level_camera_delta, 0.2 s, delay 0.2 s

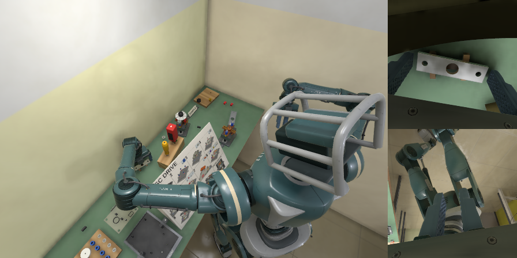R 441 763 589, -3 87 -50, 100 0 -5, 20. L -304 937 463, 0 100 0, 81 0 59, 102. Base. Camera 958, -1 80 60, 100 1 0

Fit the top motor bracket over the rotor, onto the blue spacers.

R500500500 L500503500500500500460 B500500500
